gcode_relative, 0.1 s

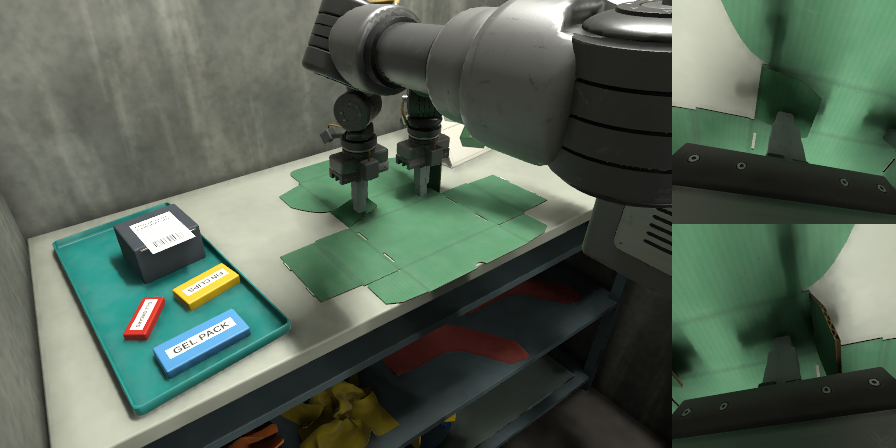R 639 -54 15, 0 0 -100, 3 -100 0, 0. L 632 112 33, 0 0 -100, 3 -100 0, 0. Base. Camera -79 560 523, 74 -40 -54, -50 -86 -4

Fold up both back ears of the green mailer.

T2 G91 G1 X0.5 Y-0.3 Z-1.3
